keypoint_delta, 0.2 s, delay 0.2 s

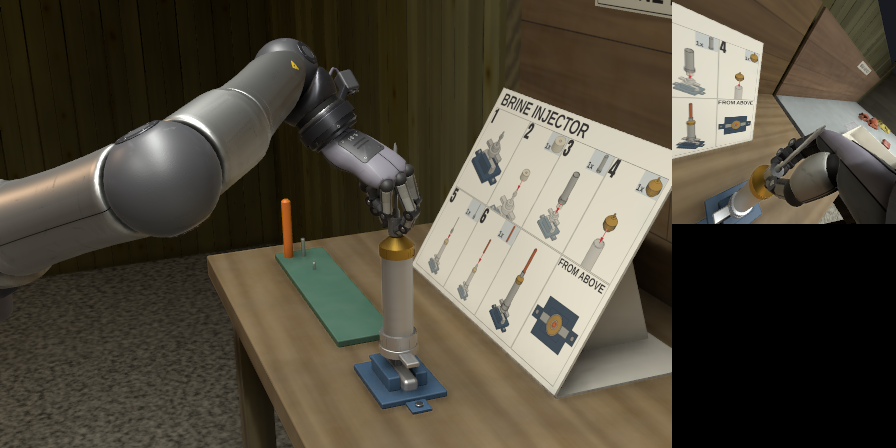R 53 338 950, 19 96 22, 74 1 -67, 10, tips 12 26 104, 20 49 105, 5 48 105, -8 36 47. Base. Camera 541, -1 34 94, 100 4 0

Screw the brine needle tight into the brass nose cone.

R488500532548500440500500440t501510497i498492497m500496498r500500500 B500500500
